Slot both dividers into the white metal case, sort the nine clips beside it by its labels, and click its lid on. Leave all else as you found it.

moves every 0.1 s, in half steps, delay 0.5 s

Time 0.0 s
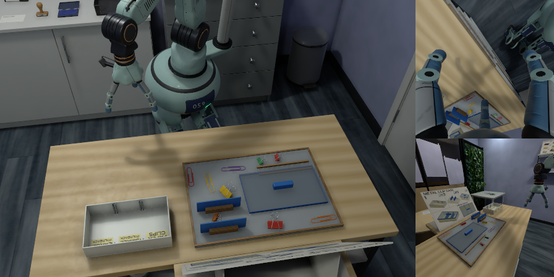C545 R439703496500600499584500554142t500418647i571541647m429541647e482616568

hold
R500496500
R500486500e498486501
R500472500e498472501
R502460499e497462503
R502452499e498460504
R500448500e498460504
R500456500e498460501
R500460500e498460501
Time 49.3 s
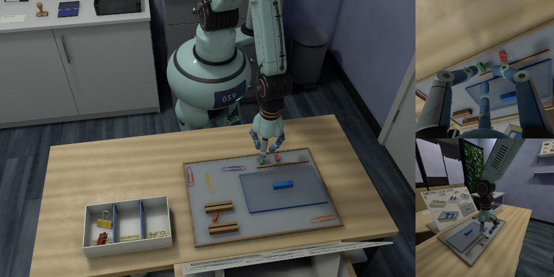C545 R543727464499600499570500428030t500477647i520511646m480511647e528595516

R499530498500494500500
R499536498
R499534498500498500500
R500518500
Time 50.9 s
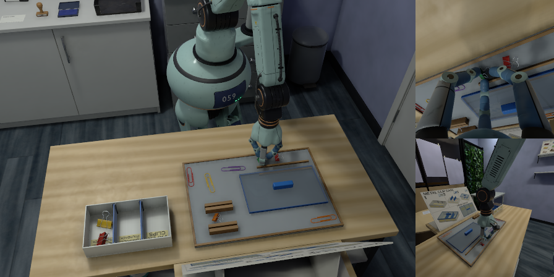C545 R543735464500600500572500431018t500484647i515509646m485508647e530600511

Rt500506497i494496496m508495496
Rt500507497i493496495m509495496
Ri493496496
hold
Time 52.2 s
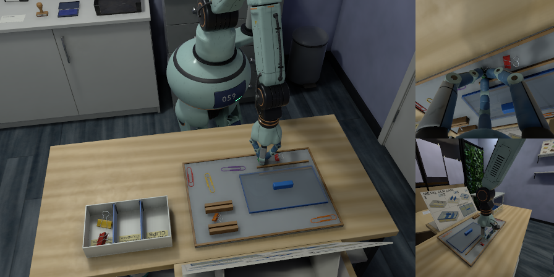C545 R543735464499600500572500431010t500488647i510506646m487508647e529600511

R415492439497528500500t500502499i496497498m503500499
R413500438497528500500t500503499i496496497m504499498
R416500441497528500500t500502499i497497498m503500499
R415500439494528500500m502500499
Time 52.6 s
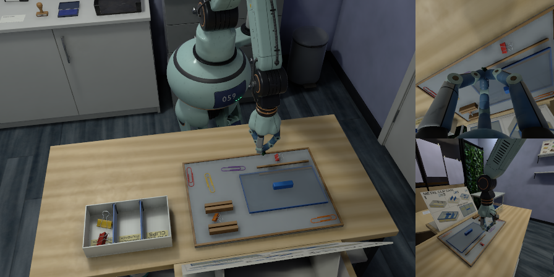C545 R539720461501600498562498422001t500492645i508505645m492504644e525592519

R416502441494526500500m503500499
R413502440496526501500t500503498i495496497
R415500439496528501500t500504498m505499498
R416500441497528500500t500503499m504500499
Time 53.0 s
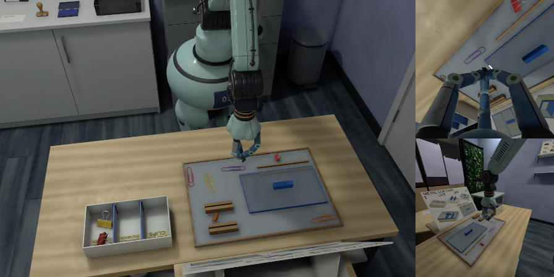C545 R522717449501600496544496410001t500492645i508505645m492504645e517594515

R415500439497528500500t500503498m504499498
R416500441496526501500t500501499i497497498m502501499
R415500439494526500500
R415502439494528500500t500503499i496496497m503500499
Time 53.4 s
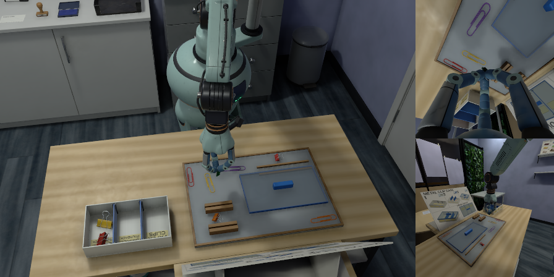C545 R503717436500600493524493403001t500492645i508505645m492504645e509599507

R416502441496528501500t500502499m502501499
R415502439496528501500t500503499m503500499
R415504439494528500500t501504498i495496496m504500498
R416508441494526500500i494496496m505499498
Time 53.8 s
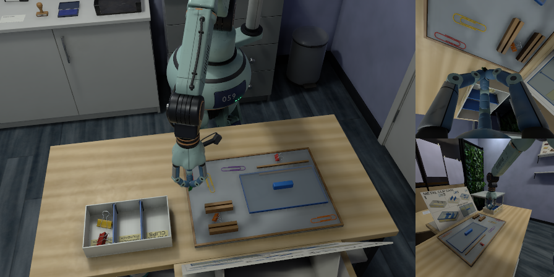C545 R484716423499600491504491400001t500492645i508504645m493504645e500607500

R424512444496524501500
R434512452496522501500t501504498
R461508471t501504498i494495496
R486502491498504501500t501504498
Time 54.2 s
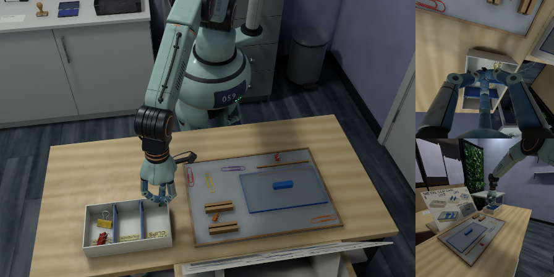C545 R465717409498599489483489402001t500492645i508504644m492504645e490619493

Rt501503499i495496497m503501499
Rt501501499i496497498m501501500
R500506500
R500532500t501502499m501501500
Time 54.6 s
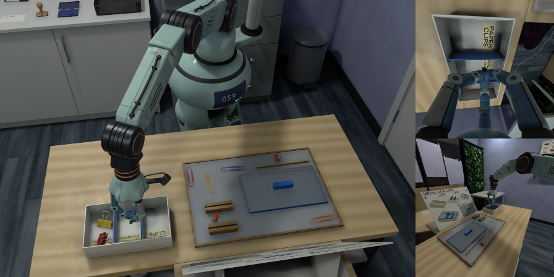C545 R449719398496599488465487407000t500492645i508504644m493504644e481639486

R502558499497498500500t501502499
R502562499
R500552500i497498498
R500528500t500501500i499499499m501500500
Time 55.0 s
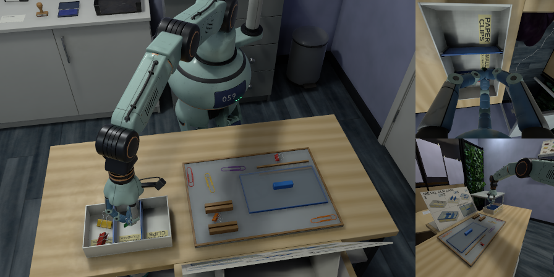C545 R447719397495599487463486408001t500492645i508504644m493504645e480642485

R500510500t500499500i501501500m499501500
Rt500496500i503501500m497502500
Rt500495500i503502500m496502500
hold
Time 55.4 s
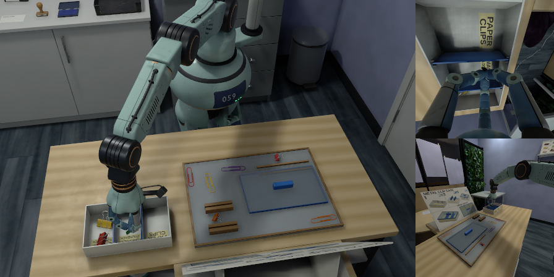C545 R447729397496599486464485408001t500492645i508504644m492505645e479645484

Rt500496501i502502501m497502501
Rt500497501i503502501m497502501
Rt500497501i503502501
Ri502501501m498501501
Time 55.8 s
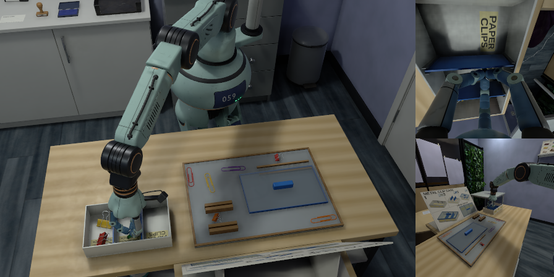C545 R447733396495599486464485408004t500491645i509505645m491505645e479647484

Rt500498501
Ri501501501
hold
R501494502
